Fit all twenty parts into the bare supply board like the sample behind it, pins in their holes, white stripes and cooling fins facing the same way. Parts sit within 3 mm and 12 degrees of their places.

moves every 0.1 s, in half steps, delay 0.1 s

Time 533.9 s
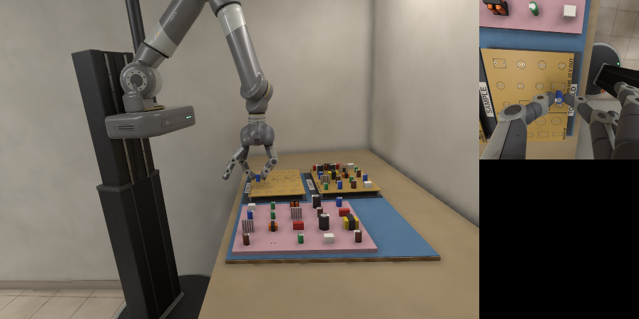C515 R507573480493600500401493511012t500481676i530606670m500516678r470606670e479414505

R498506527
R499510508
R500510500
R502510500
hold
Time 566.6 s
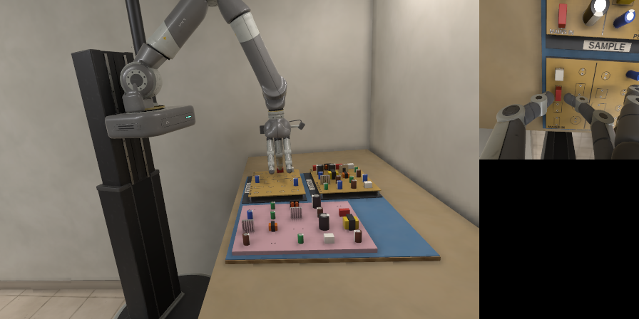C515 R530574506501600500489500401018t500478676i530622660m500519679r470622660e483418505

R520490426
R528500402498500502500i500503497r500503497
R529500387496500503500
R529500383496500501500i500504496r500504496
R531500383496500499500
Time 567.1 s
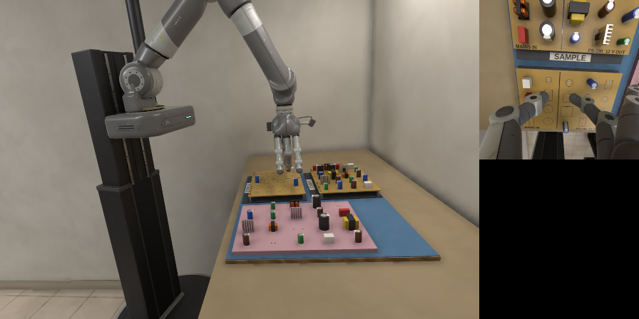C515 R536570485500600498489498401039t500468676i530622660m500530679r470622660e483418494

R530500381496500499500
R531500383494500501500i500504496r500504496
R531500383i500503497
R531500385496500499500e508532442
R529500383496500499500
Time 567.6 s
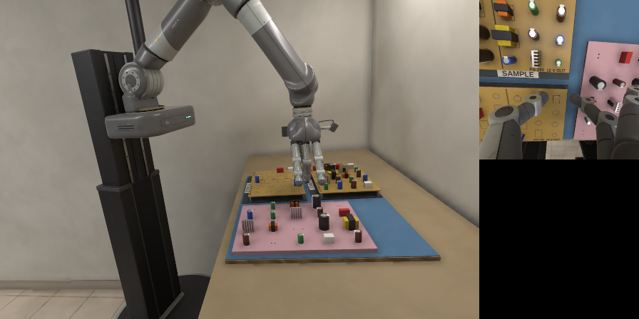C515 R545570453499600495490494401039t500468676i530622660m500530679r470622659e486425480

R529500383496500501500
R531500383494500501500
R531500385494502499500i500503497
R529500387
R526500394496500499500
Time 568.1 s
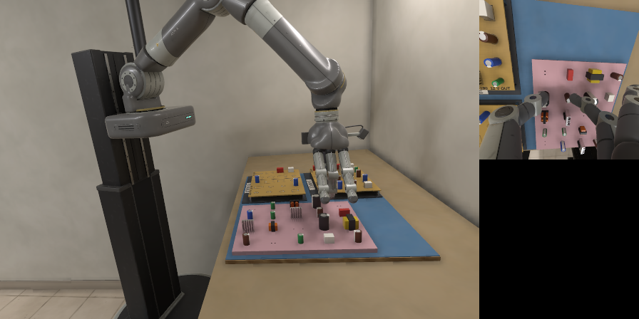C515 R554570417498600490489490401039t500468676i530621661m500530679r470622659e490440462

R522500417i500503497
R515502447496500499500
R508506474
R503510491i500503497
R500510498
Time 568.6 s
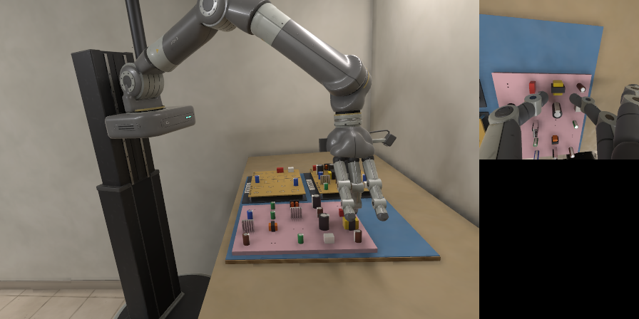C515 R558571401498599488489488401039t500468676i530619662m500530679r470622659e491448456

R500508500i500503497
Ri500503497
Ri500503497
hold
R500500500i500505496
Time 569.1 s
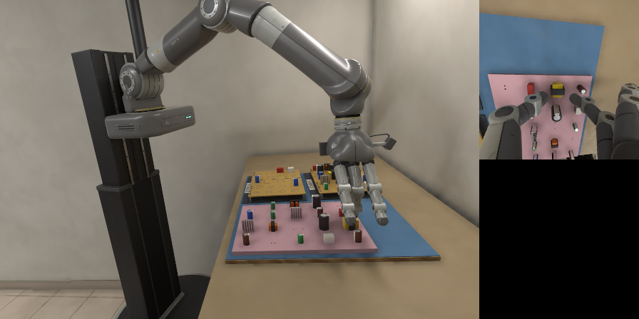C515 R558573401499599488489488401039t500468676i530616665m500530679r470622659e491449456

Ri500506495
hold
R500502500i500505496
R500508500i500505496
R500518500i500505496
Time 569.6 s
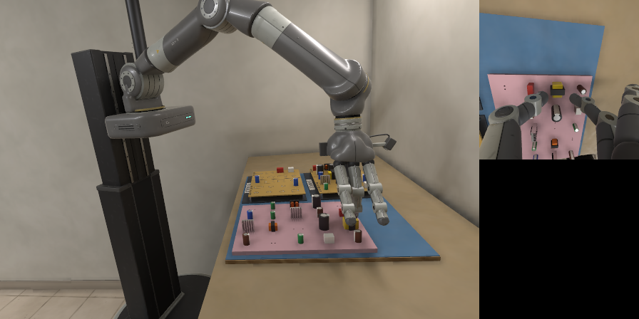C515 R558573401499599488489488401039t500468676i530620661m500530679r470622659e491449456

R500526500i500503497
R500530500t500505500m500494500r500503497
R500524500t500506500
R500516500m500494500
R500508500t500502500m500497499r500503497
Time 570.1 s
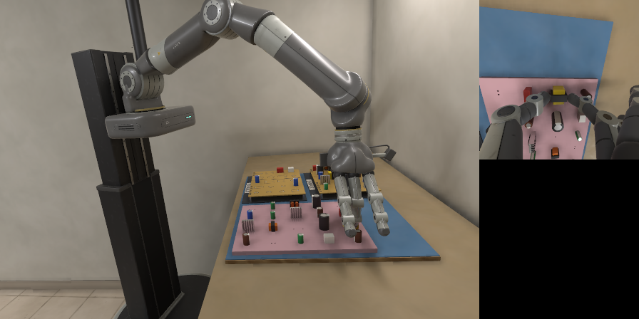C515 R558580401499599488489488401031t500472676i530624657m500526679r470621660e493454455

R500504500t500504498i500496503m500492497r500501499
Ri500493506r500498502
Rt500504499i500492506r500496503
Ri500492506r500496503
Ri500492506r500497502
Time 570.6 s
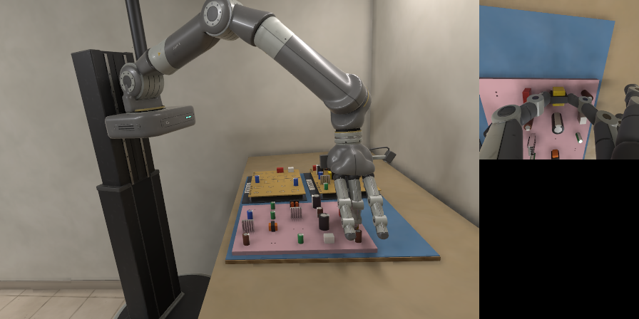C515 R558581400499599488489488401028t500473676i530617663m500524678r470616664e493454455

R500498502i500493505
R500488500i500493505r500502499
R498474502
R495450507
R491434518t500505499i500498501m500494499
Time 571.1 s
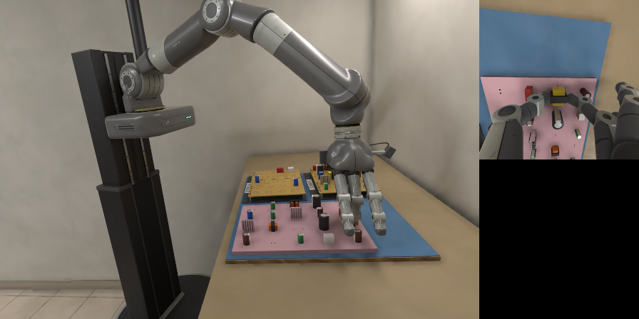C515 R558577401499599488489488401028t500472676i530607670m500524678r470613667e493452456

R480446546
R464472575e480432536
R453490595
R449496606
R446498611
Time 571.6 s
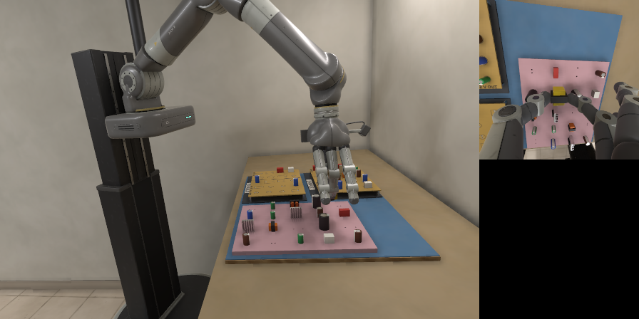C515 R549567419499599488489488401028t500473676i530606671m500524678r470614666e487435464

R446500611
R446500611
R444500611
R446500611
R446500611
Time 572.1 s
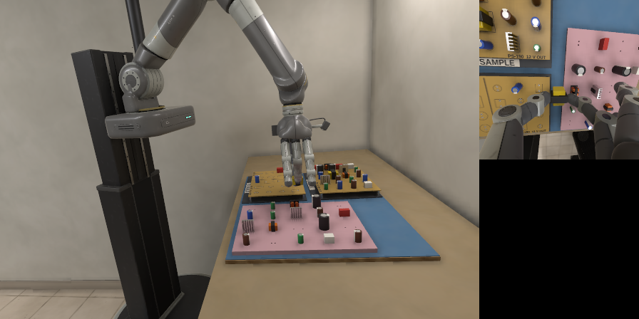C515 R534567450499599488489488401028t500473676i530606671m500524678r470614666e482420482

R446498611
R446500609
R452502600
R459508582
R475522553
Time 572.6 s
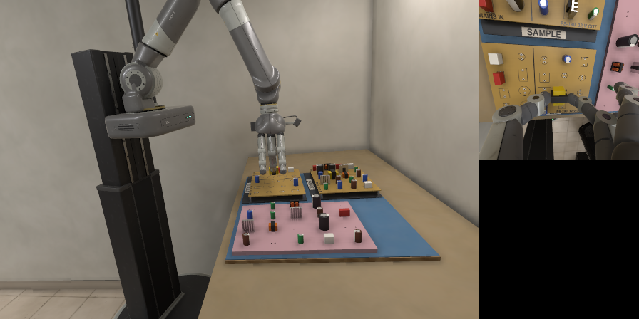C515 R520568479499599487489487401028t500473676i530606671m500524678r470614666e476412499

R487536529
R496532511
R498522502
Rm500493498r500499501
hold
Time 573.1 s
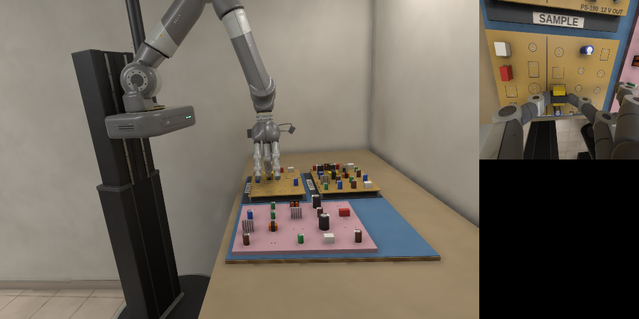C515 R517575484499599488489488401028t500473676i530606671m500524678r470614666e480415505

hold
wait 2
R500502498
R500506498
R500508500
R500508500
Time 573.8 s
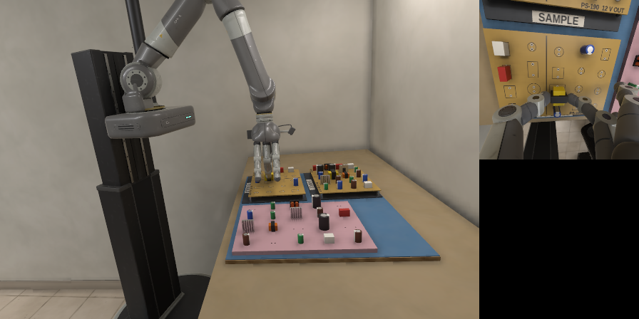C515 R517576484499599488489488401028t500473676i530606671m500524678r470613667e481416504

hold
hold
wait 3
R500502500
R500506500t500503499m500495499r500501499
R500506500t500501500m500498500r500501500
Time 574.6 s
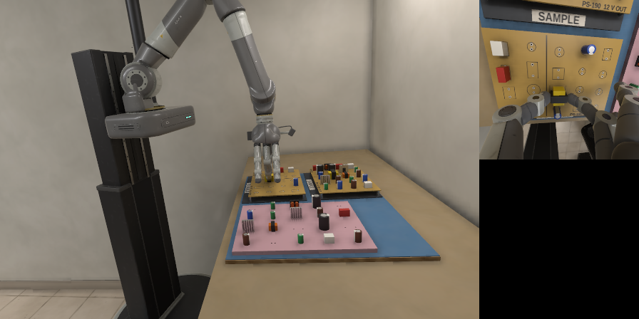C515 R517577484499599488489488401028t500473676i530606671m500524678r470613667e482417504

Rt500499500m500501500
Rt500498500m500502500r500501499
Rt500496500m500503500
Rt500496500m500504500r500499501
Ri500503498r500502499
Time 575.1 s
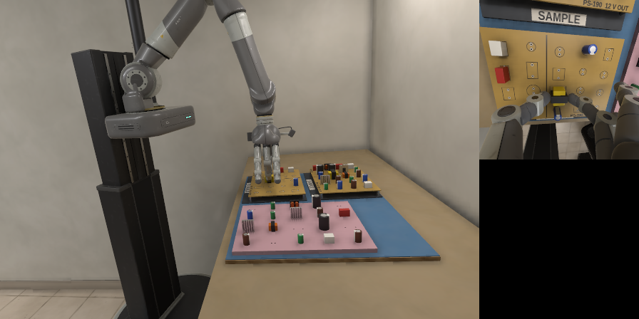C515 R517577484499599488489488401034t500470676i530606671m500527679r470613667e482418504

Rt500499500i500511493r500506495
Ri500514490r500508493
Ri500513490m500500499r500505496
R500498500i500509493r500505496
R500488500r500505496e490492490
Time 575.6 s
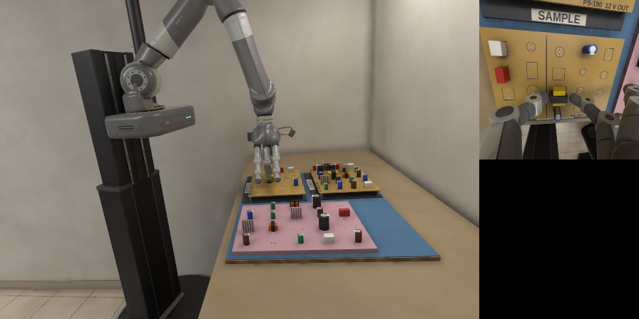C515 R517577484499599488489488401038t500468676i530619662m500530679r470616664e482418504

R498476500i500503498r500505496e482482489
R498464498r500505496e473474497
R499458494t500504499m500496500r500505496
R498472476t500503499m500497499r500502498
R498490452502500500500t500505499i500497502m500494499r500498502
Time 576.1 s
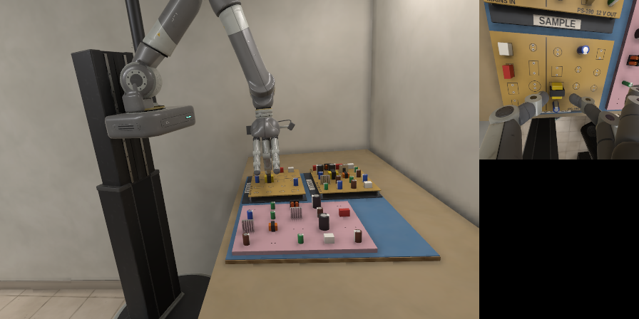C515 R517570484499599488489488401037t500469676i530623658m500529678r470623659e476412503

R496500419504500501500t500501500i500502498m500499500r500501499
R494500393506500501500t500503499i500501499m500496499r500501499
R490500380506500499500t500501500i500505495m500500501r500503497
R491500376506500499500t500503499i500502498m500496499r500499501
R491500376506500499500t500500501i500504496m500500501r500501499
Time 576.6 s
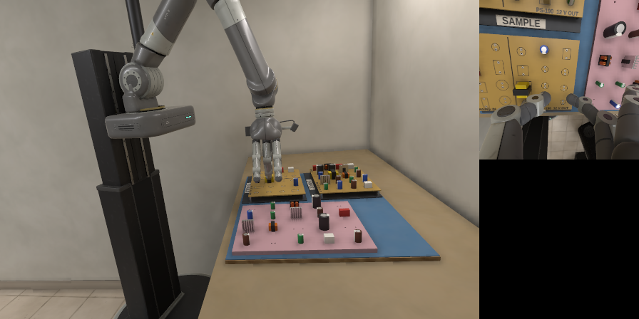C515 R516569461499600492489491401028t500473675i530620661m500524677r470623659e474412485

R491500376506500499500i500503497m500502501r500501499
R491500376506500499500i500503497
R491500378i500503497r500503497
R492500380504500499500i500503497r500504496
R493500388504500499500e475530425
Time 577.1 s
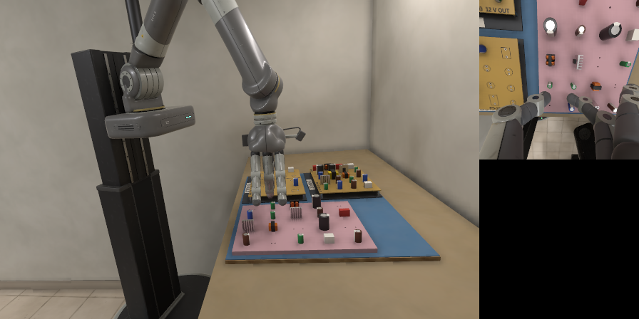C515 R513569427499600497489497401029t500473676i530617663m500525678r470622660e469418461

R493500410504502499500e478526443
R493502438r500504496
R499510470500500498500i500506495r500503497
R500516490
R500518498
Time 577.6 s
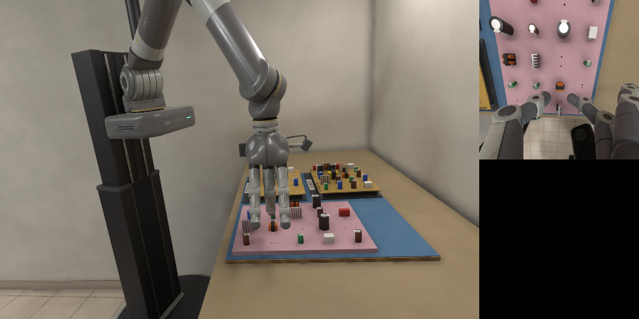C515 R512570406500600500489500401030t500473676i530616665m500525678r470622660e465425447

R500514500i500505496
Ri500505496r500503497
Ri500505496
Ri500504496
Rr500503497
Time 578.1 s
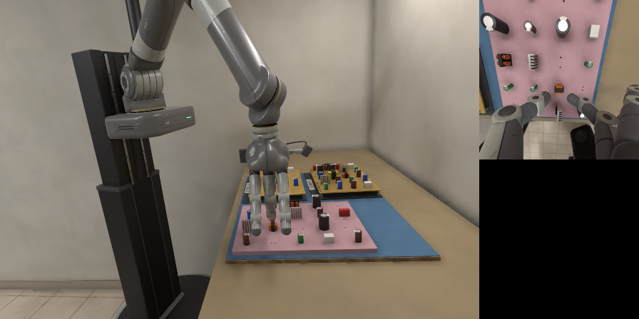C515 R512573405500600500489500401030t500473676i530622660m500525678r470620661e466426446

hold
Rr500503497
R500502500r500503497
R500512500r500503497
R500522500r500503497
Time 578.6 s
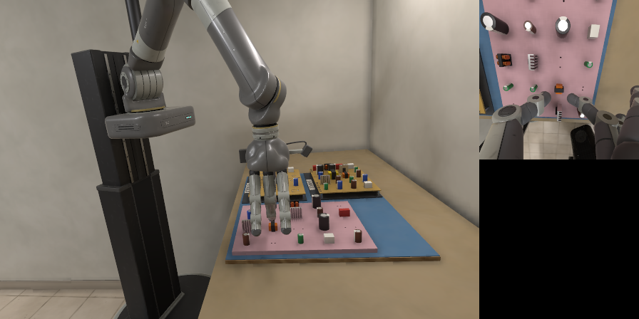C515 R512574405500600500489500401030t500473676i530624657m500525678r470617663e467427446

R500532500r500503497
R500536500t500505500m500495500r500508493
R500528500
R500518502t500505500m500494500
R500510500t500501499m500498499
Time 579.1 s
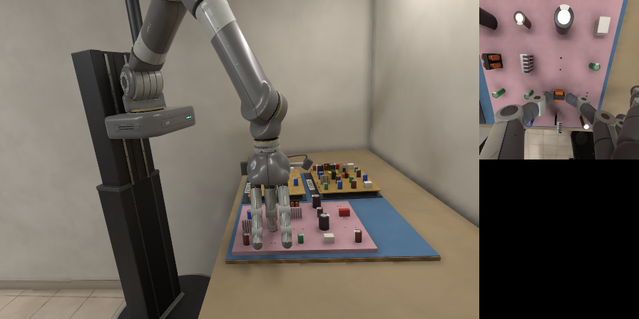C515 R512581405500600500489500401022t500476676i530624657m500521678r470620661e469431444

Rt500504499i500496503m500494498r500501499
R500502500i500493506m500494498r500498502
Rt500504499i500492506r500496504
Ri500493506r500496503
Ri500492505r500496503
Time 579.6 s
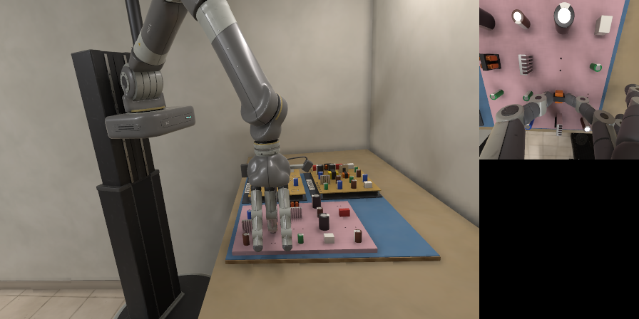C515 R512582405500600500489500401019t500478676i530617663m500519678r470618663e470432444

R500498500i500493505r500498502
R500488500i500492505
R500476502
R501464508
R503458520i500498502r500499500
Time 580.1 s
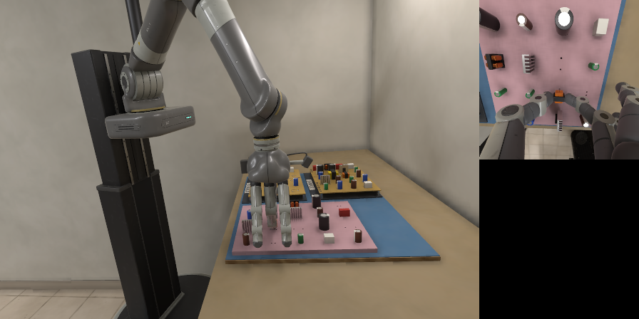C515 R512579406500600500489500401019t500478676i530607670m500519678r470614666e469430444

R510472549
R518490580r500497502
R522498604r500494504
R524500616
R525500620
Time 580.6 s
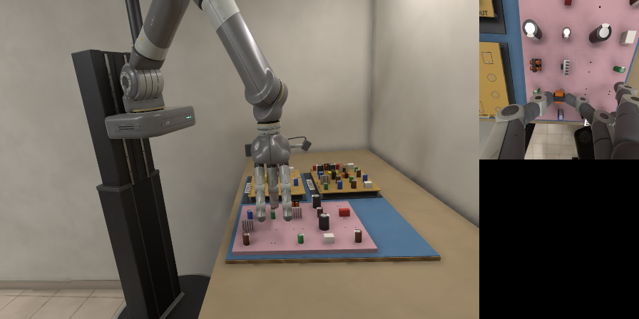C515 R516574425500600500489500401019t500478676i530606671m500519678r470609669e470423455

R525500622e522484559
R525498622
R525500620
R525500622
R525500620
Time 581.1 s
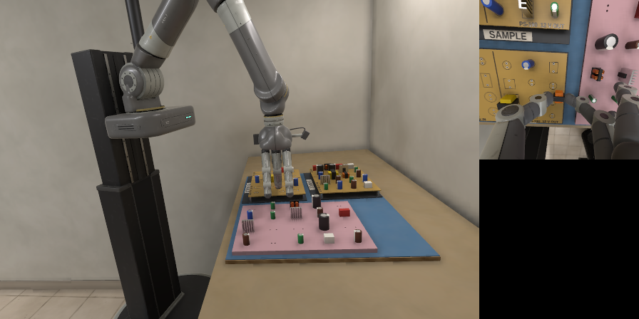C515 R523574459500600500489500401019t500478676i530606671m500519678r470607670e477418473

R523500608
R518500590
R512506559
R505510528502500500500
R501512508
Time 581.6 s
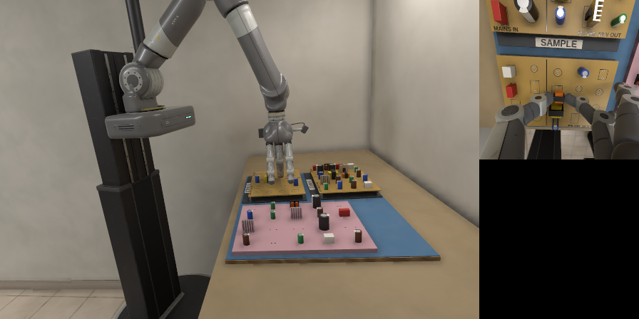C515 R528575482500600499489499401019t500478676i530606671m500519678r470607670e482418490

R500510502
hold
hold
hold
R500500498
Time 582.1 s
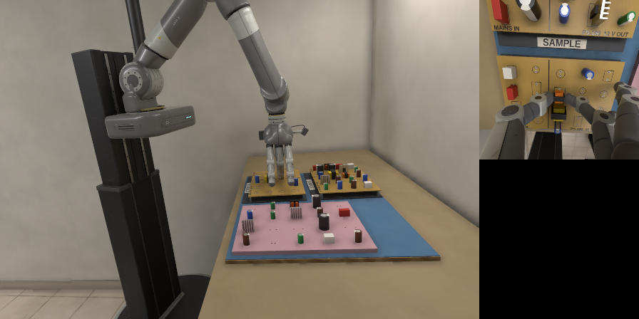C515 R528576483500600500489500401019t500478676i530606671m500519678r470607670e483419490

hold
hold
R500502500
R500504500
R500508500
R500508500
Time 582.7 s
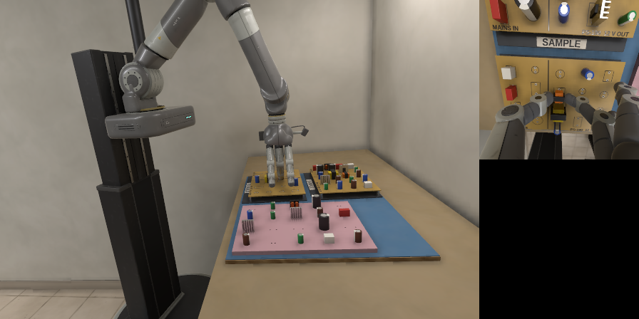C515 R528577483500600500489500401019t500478676i530606671m500519678r470607670e483420490

hold
hold
hold
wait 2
R500504500
R500508500t500503499m500497499r500499500
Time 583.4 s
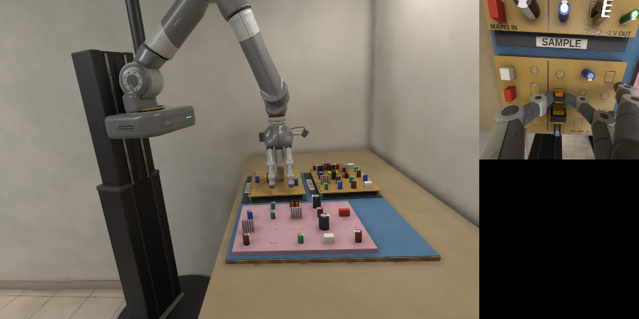C515 R528578483500600500489500401019t500478676i530606671m500519678r470607670e484420490

Rt500501500m500499500
Rt500499500m500501500r500501500
Rt500498500m500502500
Rt500496500m500503500
Rt500497500
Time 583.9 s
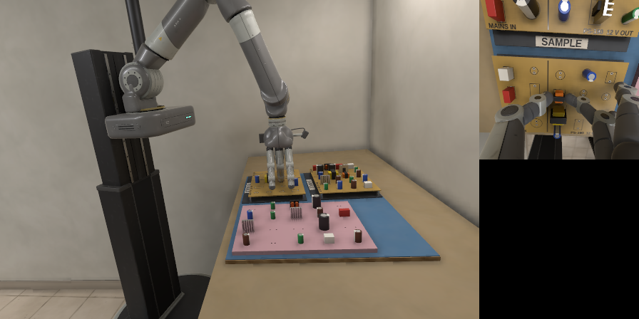C515 R528579483500600500489500401022t500476676i530606671m500521678r470608670e485421490

Ri500505497m500502500r500504497
Ri500512492r500509494
Ri500513490m500501500r500513490
Ri500510492
Ri500508493r500508493
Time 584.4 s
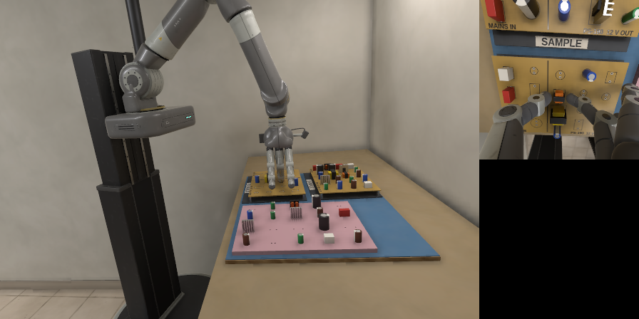C515 R528579483500600500489500401027t500474676i530617664m500524678r470618663e485421490

R500490500i500506495r500505495
R500478498
R501468492500498500500i500502498r500502498
R503466483498496500500t500501500m500499500
R511476458498490500500t500504499i500498502m500495498r500498502
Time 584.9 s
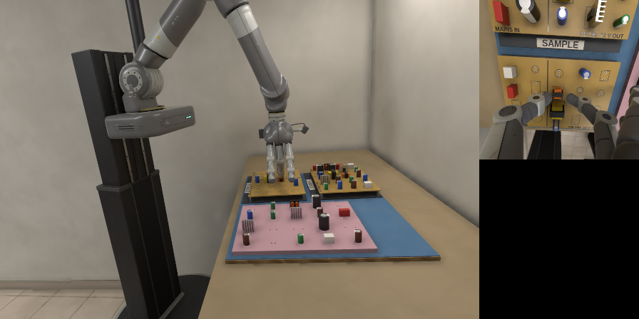C515 R528574482500600500490500401027t500474676i530624658m500524678r470624657e482418490

R518492430498484500500t500501500i500501499m500499500r500501500
R524500403498478500500t500503499i500498502m500496499r500498502
R526502390498476500500t500500501i500501499m500501501r500501499e502522431
R529500385496474501500e500526429
R529500383496474501500e499528435
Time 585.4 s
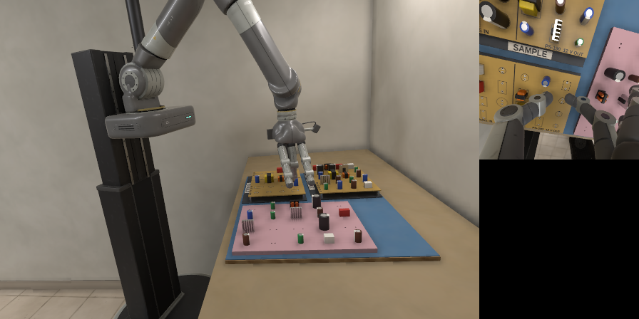C515 R534572458500600498508498400022t500476676i530624658m500521678r470623658e481420478

R529500385496474499500e499528437
R527500386496474499500
R527500388496474499500t500500499
R525500396496476499500
R519500422497482496500
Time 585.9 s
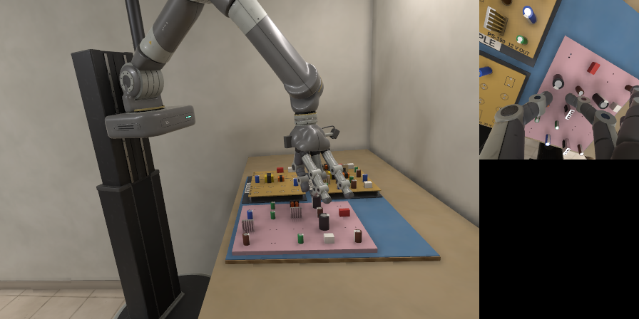C515 R542572427501600495533495406023t500476676i530624657m500522678r470625657e480429460

R514500449497490496500
R506502475498494498500
R503504491
R500506500
R500504500
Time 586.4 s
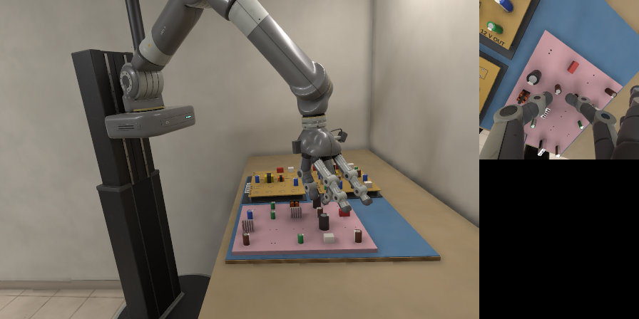C515 R544573417503600494541493409023t500476676i530624657m500522678r470625657e480434454

R500502502
hold
hold
hold
R500510500
R500522500
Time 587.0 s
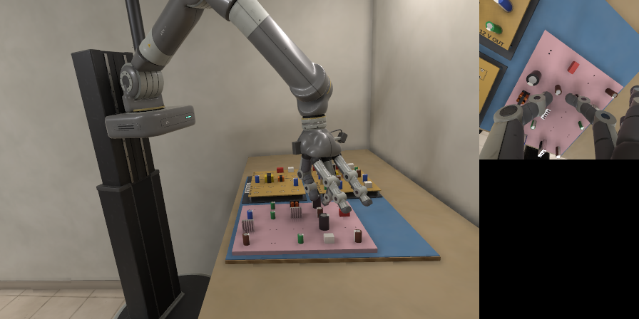C515 R544573417503600494540493409023t500476676i530624657m500522678r470625657e480434454

R500532500
R500532500t500503500m500496500
R500526500t500504500m500495500
R500518500m500495500
R500510500t500504500m500495500
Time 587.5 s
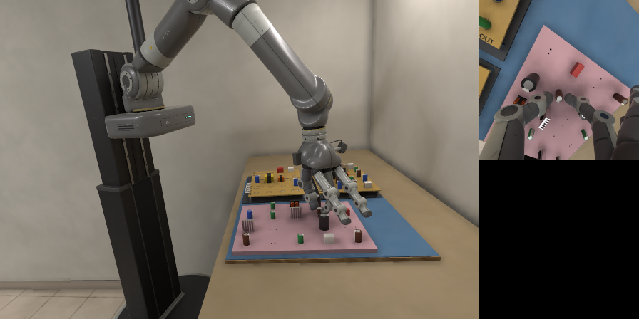C515 R544580417503600494540493409019t500477675i530624657m500519678r470625657e483439452

Rt500504500m500497500
Rt500499500m500499499
Rt500502499i500497503m500494497r500496503
Ri500493506r500493506
Rt500504499i500493506r500493506
